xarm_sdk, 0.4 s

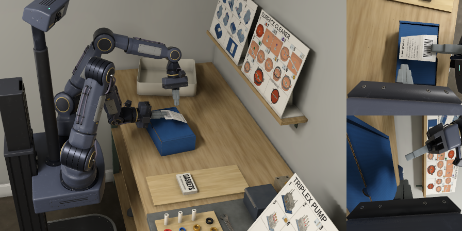R 461 14 1003, 99 5 -16, 16 0 99, 0. L 540 82 1013, 2 -34 -94, -100 -6 0, 0. Base. Camera -1 -1622 2102, 25 80 -54, 96 -27 4
right.set_servo_cartesian([461.2, 13.8, 1002.7, 99.2, -0.2, 93.0])
right.set_gripper_position(0)
left.set_servo_cartesian([540.4, 82.2, 1013.3, 179.9, -20.0, -86.7])
left.set_gripper_position(0)
base.move(0.0, 0.0, 0.0)

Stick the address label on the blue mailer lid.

right.set_servo_cartesian([462.5, 11.2, 1002.0, 99.2, -0.3, 93.0])
left.set_gripper_position(3)
base.move(-0.1, -0.1, 0.0)
